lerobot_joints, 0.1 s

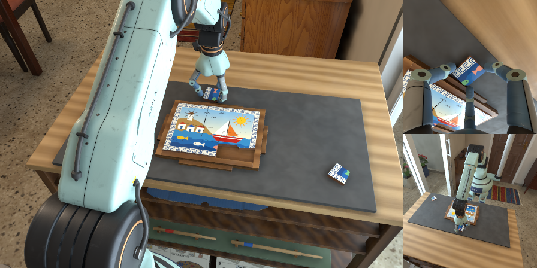R joints -1 48 75 0 48 74, 592 11 33, 0 0 -100, 30 -95 0, 61, tips 0 -38 146, 33 19 147, -33 19 147. Torso joints 280. Base. Camera -158 -209 718, 63 22 -75, 28 -96 -5
{"j1.pos": -1.0, "j2.pos": 48.3, "j3.pos": 75.4, "j4.pos": -0.1, "j5.pos": 48.5, "j6.pos": 73.5, "grip.pos": 43, "thumb_x.pos": 0.0, "thumb_y.pos": -38.3, "thumb_z.pos": 146.4, "index_x.pos": 33.2, "index_y.pos": 19.4, "index_z.pos": 146.8, "middle_x.pos": -33.0, "middle_y.pos": 19.2, "middle_z.pos": 146.5, "t1.pos": 279.9, "forward.pos": 0.0, "left.pos": 0.0, "turn_left.pos": 0.0}

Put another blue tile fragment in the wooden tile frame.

{"j1.pos": -1.0, "j2.pos": 48.3, "j3.pos": 75.5, "j4.pos": -0.1, "j5.pos": 48.5, "j6.pos": 73.6, "grip.pos": 36, "thumb_x.pos": 0.0, "thumb_y.pos": -33.5, "thumb_z.pos": 146.4, "index_x.pos": 28.3, "index_y.pos": 16.5, "index_z.pos": 146.8, "middle_x.pos": -29.1, "middle_y.pos": 16.2, "middle_z.pos": 146.5, "t1.pos": 279.9, "forward.pos": 0.0, "left.pos": 0.0, "turn_left.pos": 0.0}
